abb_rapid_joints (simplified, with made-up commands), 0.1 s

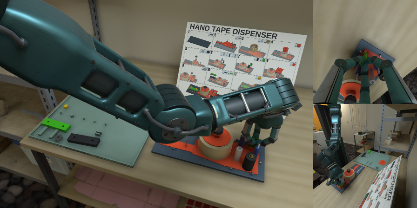R joints 52 37 56 35 -67 120, 469 -391 63, 5 -2 -100, -100 -2 -5, 3, tips 0 -13 153, 8 4 152, -7 4 152. Torso joints 731. Base. Camera -103 -281 614, 73 27 -63, 33 -94 -1
MoveAbsJ [51.7,36.7,55.8,35.3,-67.2,120.1], v10, fine, tool0;
g_MoveTo 3.3;
Set_thumb [0.0,-13.1,152.7];
Set_index [7.6,4.4,151.6];
Set_middle [-6.9,4.0,152.2];
Set_torso [730.9];
Set_base [0.0,0.0,0.0];

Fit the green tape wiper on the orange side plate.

MoveAbsJ [51.7,36.8,55.6,35.3,-67.1,120.1], v20, fine, tool0;
g_MoveTo 5.6;
Set_thumb [0.0,-14.5,152.0];
Set_index [9.5,5.3,151.5];
Set_middle [-8.3,4.9,152.1];
Set_base [-0.1,0.0,0.0];
